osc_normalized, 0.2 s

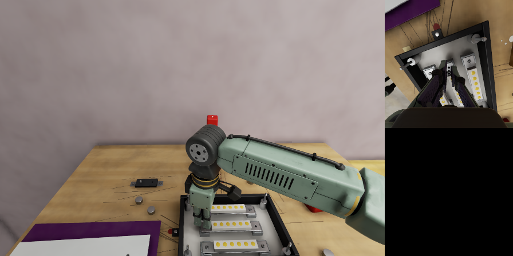R 555 -36 60, 0 0 -100, 94 -33 0, 8. Base. Camera 247 -1 514, 88 -1 -48, -1 -100 0

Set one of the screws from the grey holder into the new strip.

[0.000, 0.000, -0.016, 0.000, 0.000, 0.000, 0.91, 0.000, 0.000, 0.000]
